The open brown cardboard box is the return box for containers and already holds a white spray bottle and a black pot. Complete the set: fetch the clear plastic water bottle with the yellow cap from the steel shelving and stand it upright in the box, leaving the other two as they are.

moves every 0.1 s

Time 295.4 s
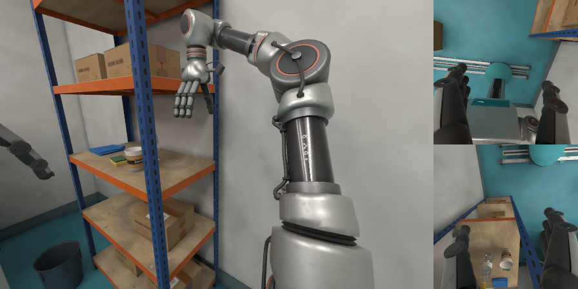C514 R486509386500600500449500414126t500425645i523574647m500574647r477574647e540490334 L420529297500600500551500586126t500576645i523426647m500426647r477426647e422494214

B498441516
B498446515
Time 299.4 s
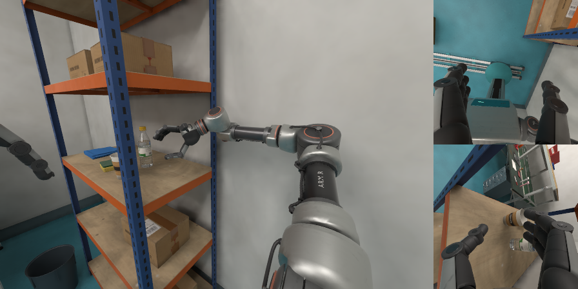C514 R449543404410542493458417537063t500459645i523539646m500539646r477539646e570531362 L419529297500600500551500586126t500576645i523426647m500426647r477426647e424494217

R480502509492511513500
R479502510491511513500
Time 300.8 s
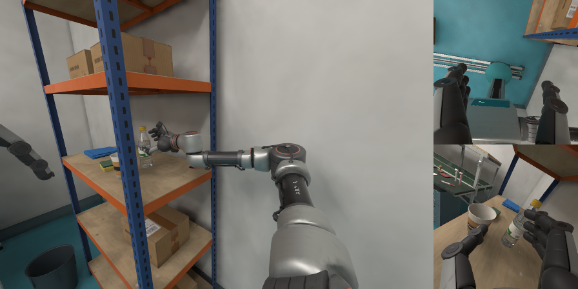C514 R425545430412512545535451580063t500459645i523539646m500539646r477539646e556547372 L419529297500600500551500586126t500576645i523426647m500426647r477426647e424494217

R496496522486514502500
R496495522486513502500
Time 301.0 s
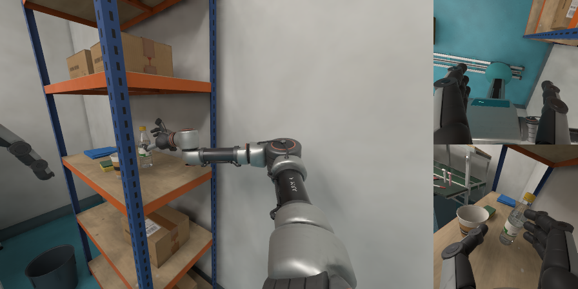C514 R425544434415515551541459581063t500459645i523539646m500539646r477539646e552543372 L419529297500600500551500586126t500576645i523426647m500426647r477426647e424494217

R496493521486512502500
R496493520486512502500
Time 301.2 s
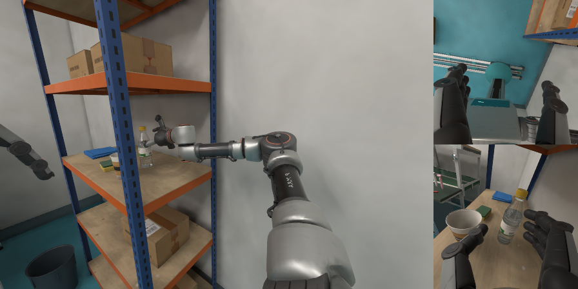C514 R423543440421520558551471581063t500459645i523539646m500539646r477539646e548538372 L419529297500600500551500586126t500576645i523426647m500426647r477426647e424494217

R495490519486512502500
R495489517485511503500e477478495
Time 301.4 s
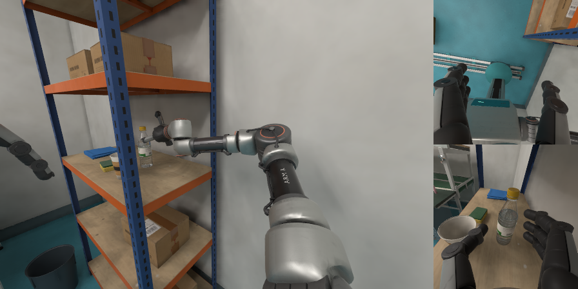C514 R422541445426526562559481579063t500459645i523539646m500539646r477539646e543532371 L420529297500600500551500586126t500576645i523426647m500426647r477426647e424494217

R494488513487510505500e479482495
R493488509489508505500e480483494
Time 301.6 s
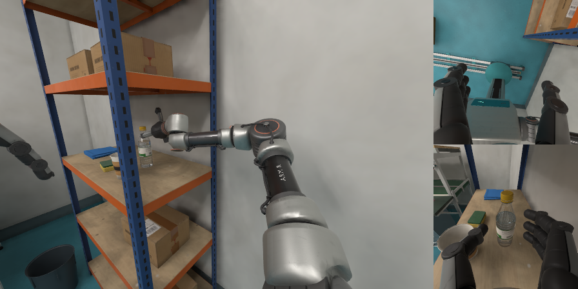C514 R421538447429529564565491576063t500459645i523539646m500539646r477539646e539528370 L419529297500600500551500586126t500576645i523426647m500426647r477426647e424494217

R494489506491505504500
R495493503494503504500
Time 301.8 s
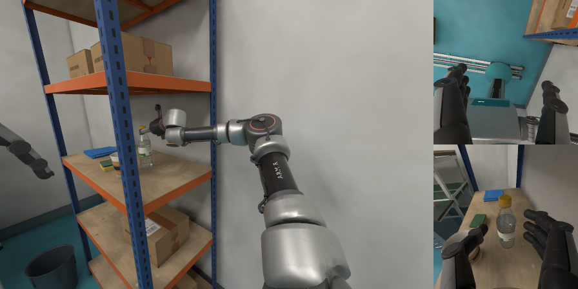C514 R420536448430531564567497575063t500459645i523539646m500539646r477539646e535525368 L420529297500600500551500586126t500576645i523426647m500426647r477426647e424494217

R497496501
hold
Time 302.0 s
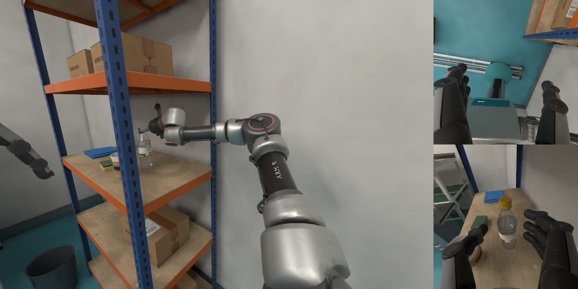C514 R419535448430531564568500574063t500459645i523539646m500539646r477539646e534525368 L419529297500600500551500586126t500576645i523426647m500426647r477426647e424494217

hold
hold
R493501507t500503500i500497500m500497500r500497500
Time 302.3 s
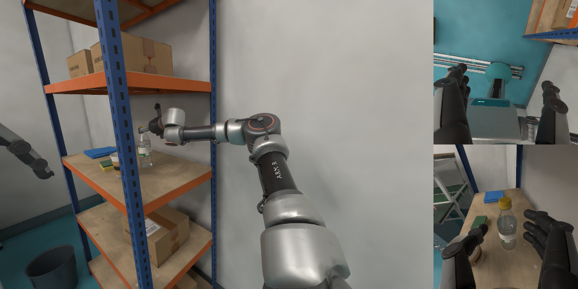C514 R419535448430531564568500574063t500459645i523539646m500539646r477539646e534525368 L420529297500600500551500586126t500576645i523426647m500426647r477426647e424494217

R485503515500501500500t500505500i500495500m500495500r500495500
R477504521
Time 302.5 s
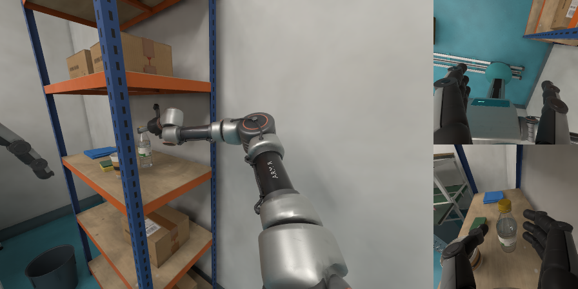C514 R416536452430531565568500573060t500460645i523537646m500537646r477537646e528524368 L419528297500600500551500586126t500576645i523426647m500426647r477426647e424494217

R474504524t500505500i500495500m500495500r500495500e456501497
R479502519t500505500i500495500m500495500r500495500e464506499
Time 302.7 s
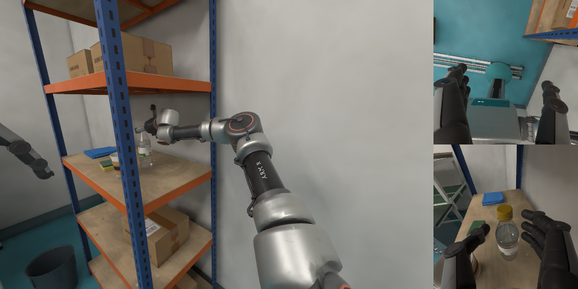C514 R410537457430531565568500573054t500463645i523535646m500535646r477535646e519524367 L419529297500600500551500586126t500576645i523426647m500426647r477426647e424494217

R487501512t500505500i500495500m500495500r500495500e476506499
R495500506t500505500i500495500m500495500r500495500e487503500
